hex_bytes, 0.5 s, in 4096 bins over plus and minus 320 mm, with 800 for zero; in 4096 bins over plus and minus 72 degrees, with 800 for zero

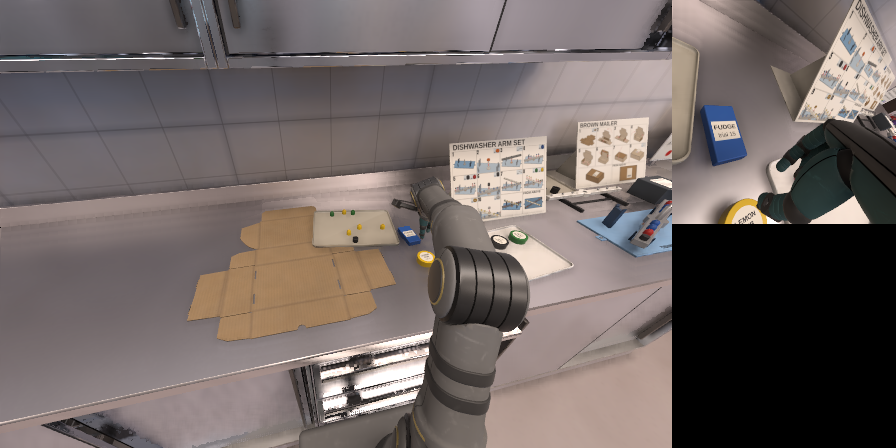R 273 472 577, 0 100 0, 67 0 74, 15, tips 12 20 104, 13 59 105, 5 37 62. Base. Camera 565, 0 61 80, 100 0 0

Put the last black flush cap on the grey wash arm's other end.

92276483A800801861CF1800800800800800800800800800800800800
